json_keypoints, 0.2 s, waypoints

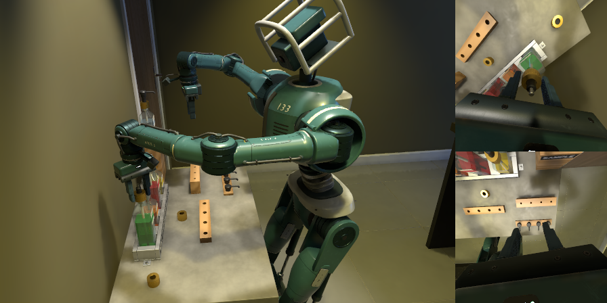R 340 -344 330, 0 0 -100, 1 -100 0, 46. L 568 21 223, 0 0 -100, 90 44 0, 42. Base. Camera 516 990 821, -21 -87 -45, -97 25 -3
{"right": {"points": [340.9, -343.3, 449.8, 340.3, -310.9, 329.6, 340.6, -376.9, 329.9]}, "left": {"points": [568.5, 20.7, 343.0, 595.8, 34.2, 222.9, 540.3, 6.9, 223.1]}, "base": [0.0, 0.0, 0.000]}

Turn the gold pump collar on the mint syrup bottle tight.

{"left": {"points": [568.8, 20.5, 343.2, 578.1, 25.2, 223.2, 558.5, 15.6, 223.2]}, "base": [-0.1, -0.1, 0.000]}
